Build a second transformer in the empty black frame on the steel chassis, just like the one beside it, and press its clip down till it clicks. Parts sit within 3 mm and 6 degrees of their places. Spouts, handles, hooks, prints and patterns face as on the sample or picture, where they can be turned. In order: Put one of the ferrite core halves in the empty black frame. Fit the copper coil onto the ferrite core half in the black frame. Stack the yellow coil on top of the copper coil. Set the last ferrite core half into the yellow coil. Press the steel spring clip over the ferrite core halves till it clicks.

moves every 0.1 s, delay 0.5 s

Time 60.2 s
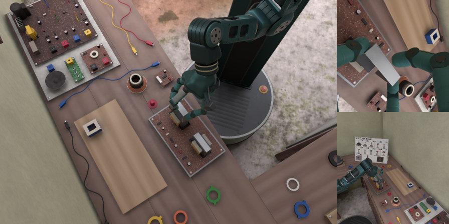C572 R508697320448577462418468548047t500457652i507504642m461523652e576671382

R501502500501498501500m538482484
R502505501501498501500m538482484
R501506500m538482484
R500507500m538483484
R500510500m538483484
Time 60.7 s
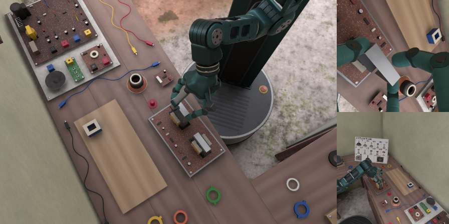C572 R508697320448577462418468548047t500457652i507504642m461523652e577671382

R500514501m538483484
R500516501m538483484
R500517500m538483484
R500517500499500499500m538483484
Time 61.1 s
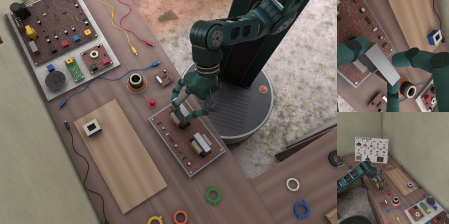C572 R509700320448576462418467546047t500457652i507504642m461523652e577671383

R500514500m539483484
R500510500m539483484
R500506500m539483484
R500503500m539483484
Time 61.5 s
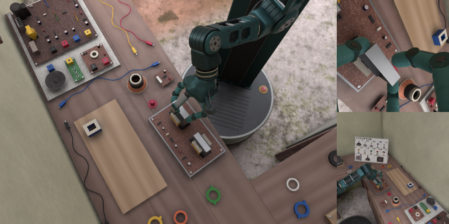C572 R509706320448576462418467546047t500457652i507504642m461523652e579671384

Rm539483484
Rm539483484
Rm539483484
R500500500499500500500m539483484
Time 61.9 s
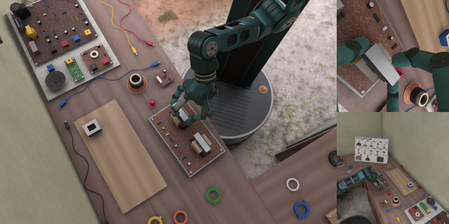C572 R509711320449577461417468546047t500457652i507504642m461522652e580671384

R500501500m539483484
R500502500499501499500m539483484
R500503500m539483484
R500504500499500499500m539483484
R500503501m539483484
R499502502m539483484
